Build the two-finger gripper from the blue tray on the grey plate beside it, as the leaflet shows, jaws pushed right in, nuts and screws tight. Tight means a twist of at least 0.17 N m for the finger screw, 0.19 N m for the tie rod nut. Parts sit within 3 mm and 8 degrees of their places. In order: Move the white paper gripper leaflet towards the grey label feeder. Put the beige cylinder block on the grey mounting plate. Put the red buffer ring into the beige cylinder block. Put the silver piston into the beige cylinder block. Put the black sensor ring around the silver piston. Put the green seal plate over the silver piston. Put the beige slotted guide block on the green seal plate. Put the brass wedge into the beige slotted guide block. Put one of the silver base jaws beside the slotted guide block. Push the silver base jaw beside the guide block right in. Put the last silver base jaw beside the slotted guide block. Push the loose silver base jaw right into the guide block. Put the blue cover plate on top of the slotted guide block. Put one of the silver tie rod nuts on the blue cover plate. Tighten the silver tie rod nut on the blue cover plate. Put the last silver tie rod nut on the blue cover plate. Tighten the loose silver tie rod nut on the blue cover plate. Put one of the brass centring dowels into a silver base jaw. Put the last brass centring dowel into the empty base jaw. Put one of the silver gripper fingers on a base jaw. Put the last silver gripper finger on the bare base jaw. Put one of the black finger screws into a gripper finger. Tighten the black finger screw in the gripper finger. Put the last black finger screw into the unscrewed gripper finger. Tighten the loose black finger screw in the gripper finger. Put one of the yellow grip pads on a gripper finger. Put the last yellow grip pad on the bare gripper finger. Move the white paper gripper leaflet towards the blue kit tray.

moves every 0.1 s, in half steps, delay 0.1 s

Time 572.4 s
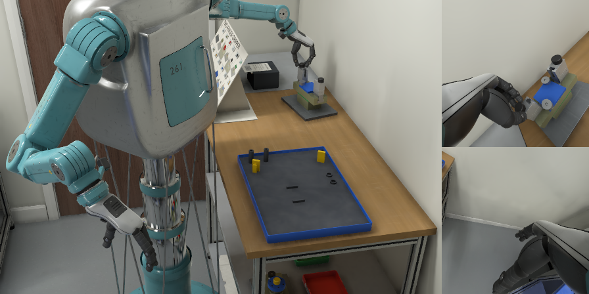C531 R445695476500600500586500449096t515488623i521606624m504606625e382675536 L571716769499600500404499474022t515474624i524437626m506437626e486650731

L502500500500420498500t500499500
L502500500502410500500t500499500
L502500500502398500500
L502500500500390500500
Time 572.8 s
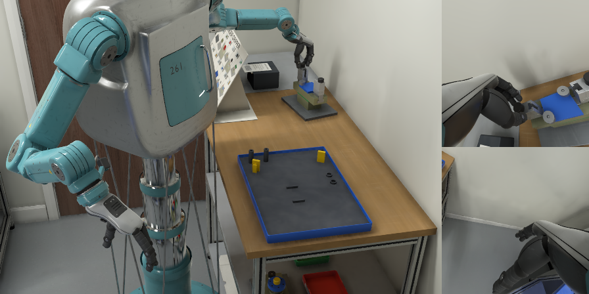C531 R445695476500600500586500449096t515488623i521606624m504606625e382675536 L571716769500600499436499423025t515474624i524435626m506434626e489660725

L500500500500388500500
L500500500502390502500
L502500500502392502500
L500498500500404502500
